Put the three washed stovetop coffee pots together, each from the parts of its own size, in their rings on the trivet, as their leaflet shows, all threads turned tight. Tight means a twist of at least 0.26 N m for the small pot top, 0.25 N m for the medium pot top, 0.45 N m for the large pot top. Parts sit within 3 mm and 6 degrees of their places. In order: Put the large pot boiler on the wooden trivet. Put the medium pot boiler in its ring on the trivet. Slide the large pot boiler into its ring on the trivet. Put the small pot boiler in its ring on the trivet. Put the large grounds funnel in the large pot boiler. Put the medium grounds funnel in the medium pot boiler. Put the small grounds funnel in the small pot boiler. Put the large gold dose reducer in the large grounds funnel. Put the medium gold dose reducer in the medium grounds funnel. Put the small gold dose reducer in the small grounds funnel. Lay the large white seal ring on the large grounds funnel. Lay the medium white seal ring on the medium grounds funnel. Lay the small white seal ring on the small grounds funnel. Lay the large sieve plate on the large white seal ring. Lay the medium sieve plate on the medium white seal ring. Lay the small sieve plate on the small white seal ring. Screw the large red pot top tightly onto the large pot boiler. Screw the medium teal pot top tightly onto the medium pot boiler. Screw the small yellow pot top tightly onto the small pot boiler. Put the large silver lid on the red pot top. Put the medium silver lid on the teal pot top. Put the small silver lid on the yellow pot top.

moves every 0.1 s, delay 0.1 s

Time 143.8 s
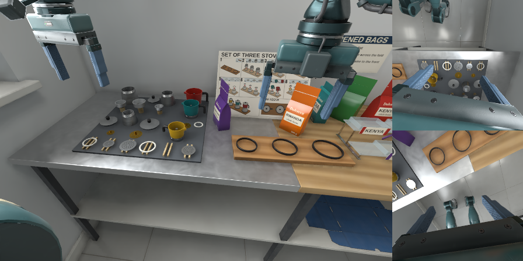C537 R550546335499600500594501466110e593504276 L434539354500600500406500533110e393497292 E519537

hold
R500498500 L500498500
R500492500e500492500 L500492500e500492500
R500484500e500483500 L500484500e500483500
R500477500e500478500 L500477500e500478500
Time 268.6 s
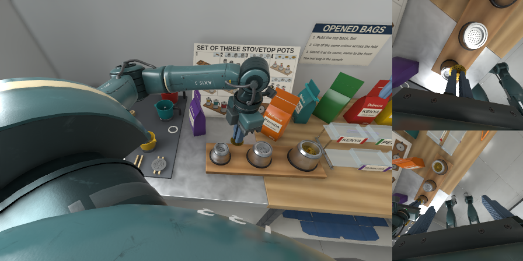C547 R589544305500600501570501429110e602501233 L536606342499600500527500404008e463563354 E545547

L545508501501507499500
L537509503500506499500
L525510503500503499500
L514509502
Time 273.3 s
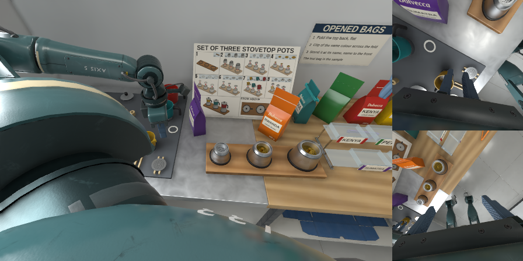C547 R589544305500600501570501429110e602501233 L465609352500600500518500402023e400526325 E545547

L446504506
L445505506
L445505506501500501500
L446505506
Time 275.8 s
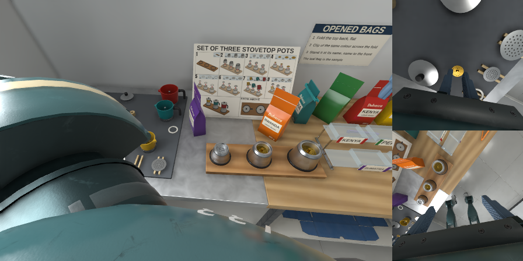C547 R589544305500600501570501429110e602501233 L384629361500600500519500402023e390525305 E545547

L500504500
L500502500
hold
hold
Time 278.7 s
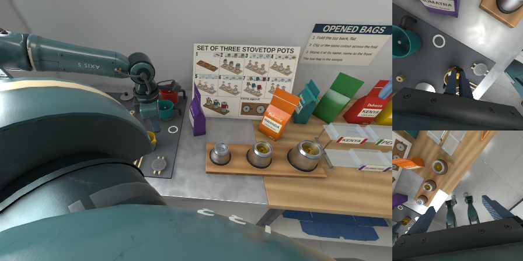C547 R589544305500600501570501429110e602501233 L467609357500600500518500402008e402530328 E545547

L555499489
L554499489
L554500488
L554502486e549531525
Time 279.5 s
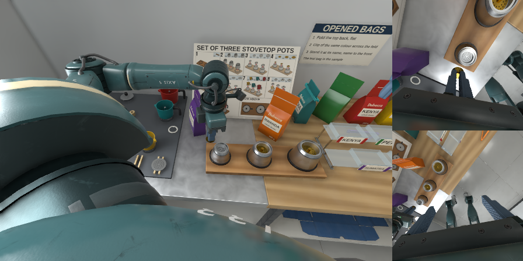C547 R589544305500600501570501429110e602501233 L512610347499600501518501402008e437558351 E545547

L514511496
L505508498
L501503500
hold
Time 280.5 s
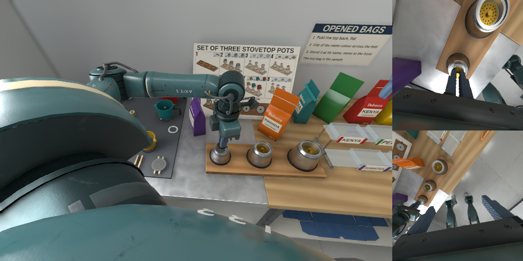C547 R589544305500600501570501429110e602501233 L519615345500600501518501402008e445562352 E545547

L500505500
L500505500
L500505500
L500505500
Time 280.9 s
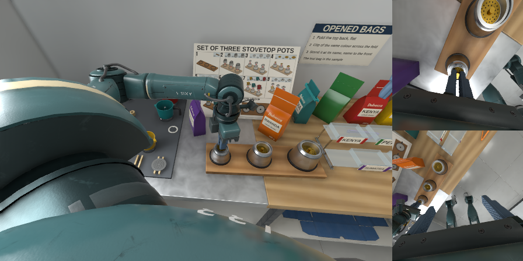C547 R589544305500600501570501429110e602501233 L519617344500600500518500402008e445563352 E545547

L500505500
L500504500
L500504500500500500510
L500502500500500500506
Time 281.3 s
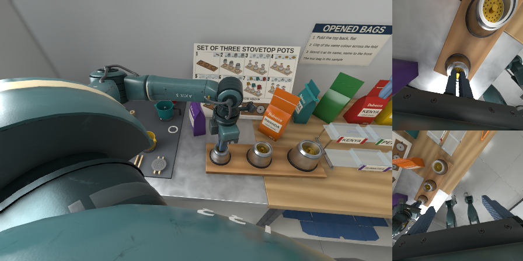C547 R589544305500600501570501429110e602501233 L519619344500600500518500402011e445563351 E545547

hold
L500500500
hold
hold
L497491500500499500500
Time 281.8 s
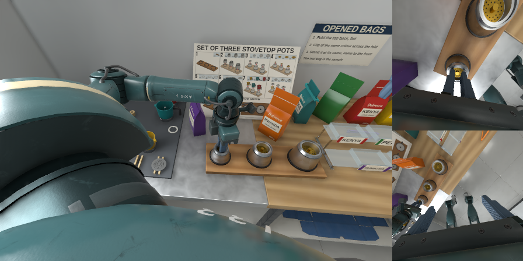C547 R589544305500600501570501429110e602501233 L519619344500600500518500402014e445564351 E545547

L492483501500498500500
L477481504500495500500
L460485507500491500500
L449490507500488500500
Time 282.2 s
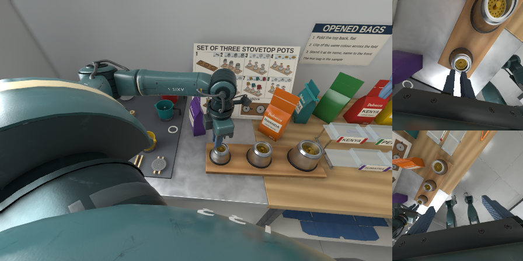C547 R589544305500600501570501429110e602501233 L512613346500600500524500403014e440560351 E545547

L447493506500488500540
L446496504500488500540
L445498503500487500540
L445500501499487500540
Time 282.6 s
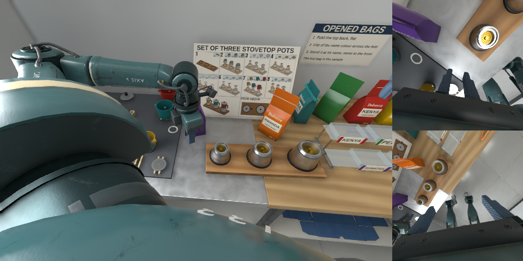C547 R589544305500600501570501429110e602501233 L486610348500600501543500410035e413542339 E545547

L445502498499488500533
L445503497500488500500
L445504495500487501500e475460459
L446505493500487501500
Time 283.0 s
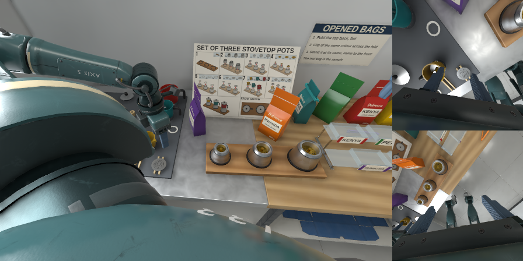C547 R589544305500600501570501429110e602501233 L466611347500600500557500418066e402527327 E545547

L446506491500488500500
L446508489500488500500
L447510488500488500500
L454513488500489500500
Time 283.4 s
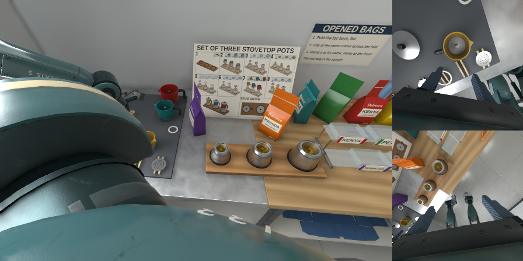C547 R589544305500600501570501429110e602501233 L443614342500600500572500430068e396513310 E545547

L463514489500491501500e497492483
L476514493500495501500
L486512496500497500500
L494508498
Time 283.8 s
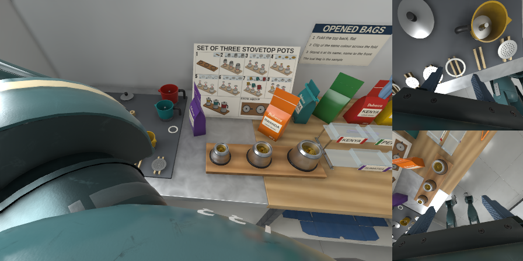C547 R589544305500600501570501429110e602501233 L429620338500600501579500438068e395508302 E545547

hold
L500500500
hold
L500501500
L500509500
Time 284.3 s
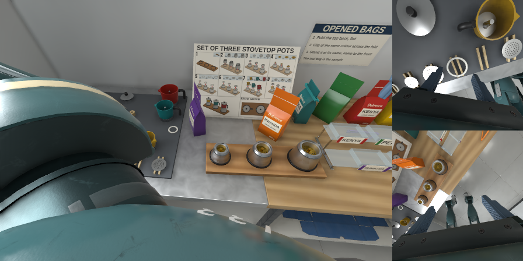C547 R589544305500600501570501429110e602501233 L428621338500600500579500439068e394509303 E545547

L500517501
L500520501
L499518501
L500514500
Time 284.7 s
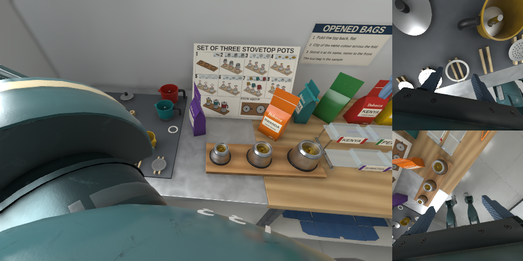C547 R589544305500600501570501429110e602501232 L428628338500600500579500439068e395512307 E545547

L500510500
L500505500
hold
L501500500499500500500
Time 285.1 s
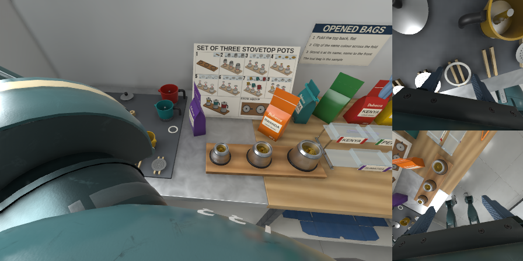C547 R589544305500600501570501429110e602501233 L428631338500600500579500439068e395515310 E545547

L500500500499500500495
hold
L500500500500500500495
L500499500500500500495
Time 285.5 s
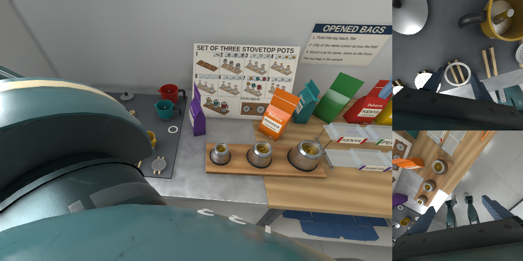C547 R589544305500600501570501429110e602501233 L428631338500600500579500439062e395515311 E545547

hold
L500500500500500500495
hold
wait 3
L502491500
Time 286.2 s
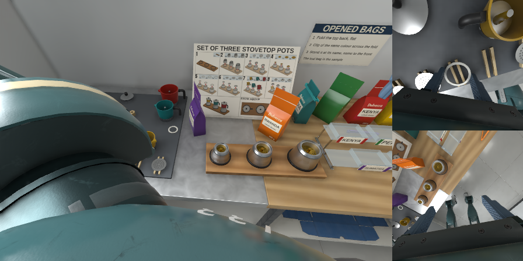C547 R589544305500600501570501429110e602501233 L428631338500600500579500439059e395515310 E545547

L505480501
L514471504
L526467508
L537469511e498504501
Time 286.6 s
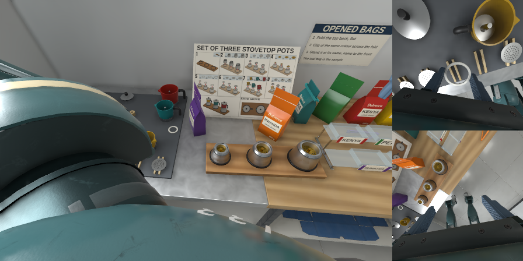C547 R589544305500600501570501429110e602501233 L432622340500600500579500439059e395511307 E545547

L544474512
L548479512
L550483511
L551486511
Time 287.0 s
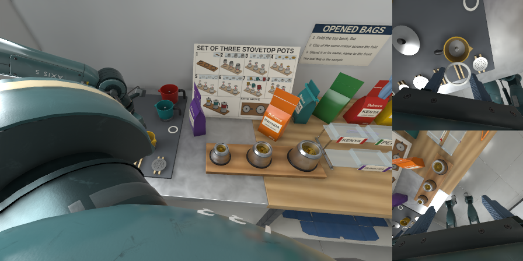C547 R589544305500600501570501429110e602501233 L451611345500600500579500439059e395515312 E545547

L551488510
L552489509
L553490508
L553492507
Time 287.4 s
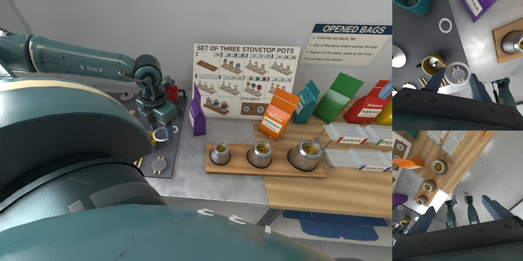C547 R589544305500600501570501429110e602501233 L476606349499600500579500439059e405533332 E545547

L554493506
L554494505
L554495504e550532529
L554496502e553527524
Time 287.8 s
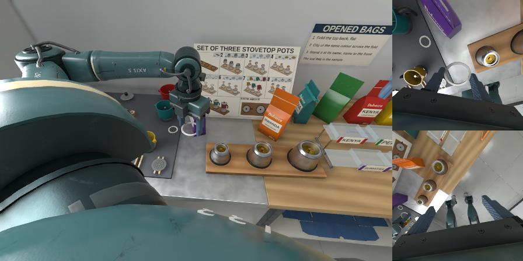C547 R589544305500600501570501429110e602501233 L496603352499600500579500439059e419547344 E545547

L554496501
L553497499
L553498499
L554499498
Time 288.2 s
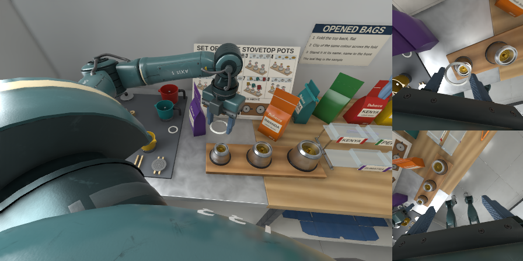C547 R589544305500600501570501429110e602501233 L522602352499600500579501439059e449559353 E545547

L554499496
L553499495500500499500
L553500494
L553501493
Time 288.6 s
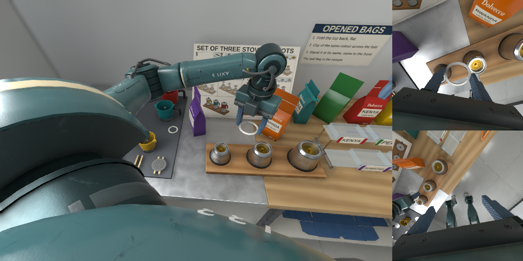C547 R589544305500600501570501429110e602501233 L542602350499600500579500439059e467562354 E545547

L553502493
L553503492
L553504491
L552506489
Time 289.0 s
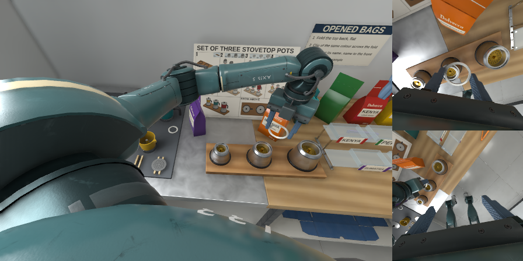C547 R589544305500600501570501429110e602501233 L565603347499600500579500439059e489561349 E545547

L551507489
L545509489
L537510491
L525512495
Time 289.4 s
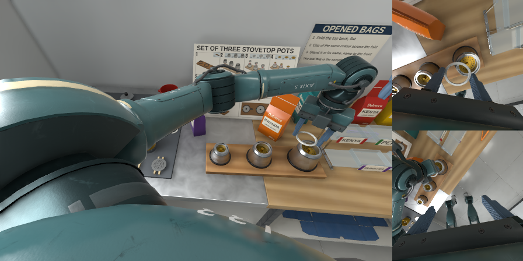C547 R589544305500600501570501429110e602501233 L587607341499600500579501439059e513557336 E545547

L514512498
L505508500
hold
hold
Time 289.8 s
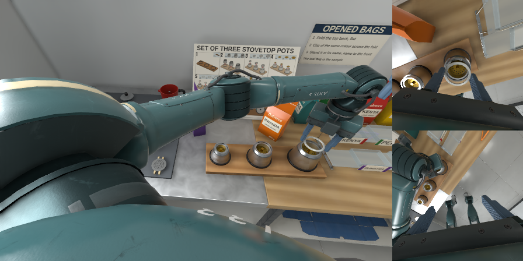C547 R589544305500600501570501429110e602501233 L591610341500600500579500439059e516557332 E545547

hold
L500506500
L501511499
L501512499
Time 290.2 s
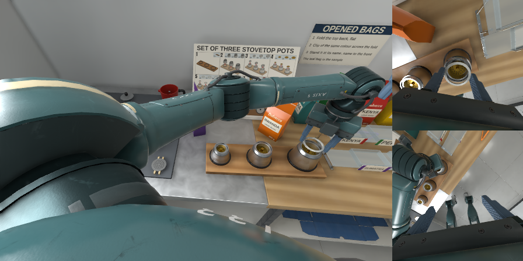C547 R589544305500600501570501429110e602501233 L591611341500600500579500439059e516557332 E545547

L501508500
L500504500
L500501500500500500510
L500500500500500500504
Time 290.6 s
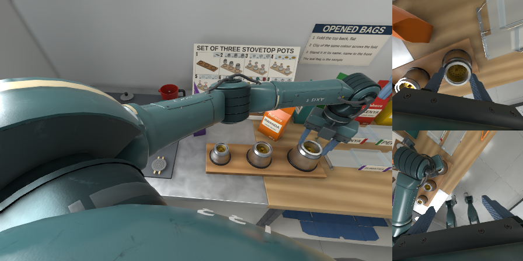C547 R589544305500600501570501429110e602501233 L591614341500600500579500439060e517559331 E545547

hold
L499500500
hold
L498500501
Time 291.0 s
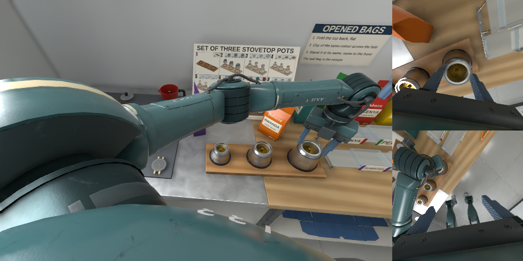C547 R589544305500600501570501429110e602501233 L591614341500600500579500439063e517559331 E545547

hold
L499500501
hold
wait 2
L496493501
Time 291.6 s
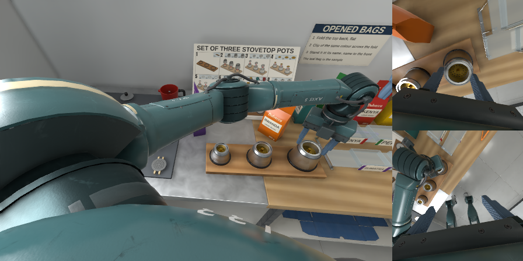C547 R589544305500600501570501429110e602501233 L590614341500600500579500439063e516559332 E545547

L489486503500499500500
L474486506
L459490509500499500500
L450494511500498500500
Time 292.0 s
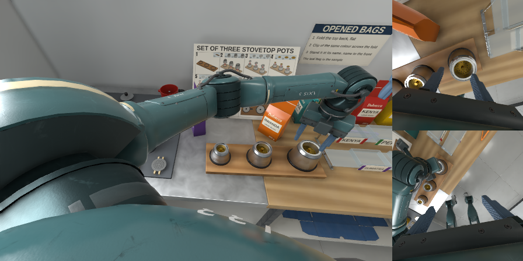C547 R589544305500600501570501429110e602501233 L585610342500600500580500440063e510559337 E545547

L448495511499498500495
L446497510499498501500
L446498509499498501500
L446499508499498501500
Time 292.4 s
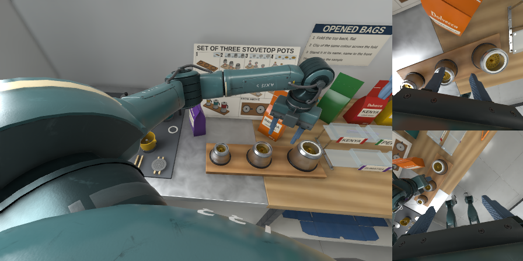C547 R589544305500600501570501429110e602501233 L563607347500600500581500442058e489562349 E545547

L446500508500498501500
L446500508500498500500
L446500508499498500500
L446501507499498501500
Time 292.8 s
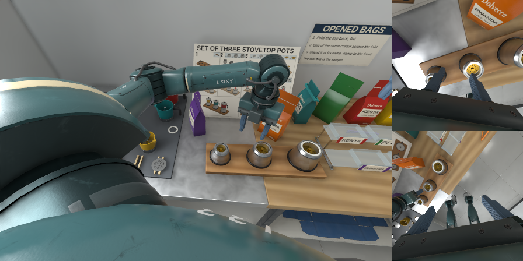C547 R589544305500600501570501429110e602501233 L540607350501600501583500444058e466563354 E545547

L446501506
L446501505500498500500
L446501505500498500500
L446502504499498501500
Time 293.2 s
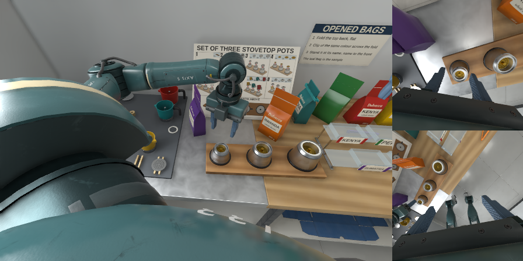C547 R589544305500600501570501429110e602501233 L517607353500600500585500447058e442559352 E545547

L446502503
L446502502500498500500
L446502502500498500500
L446502502500498500500
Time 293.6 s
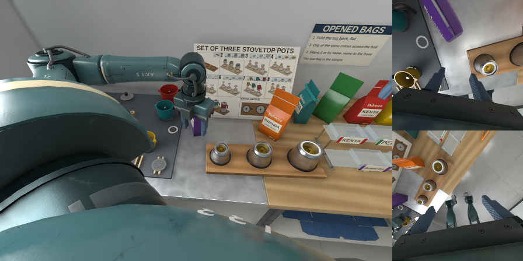C547 R589544305500600501570501429110e602501233 L494608354500600500586500449058e419548344 E545547

L446502501500498500500
L446502500500498501500
L446502500500498501500
L446503499e480465463
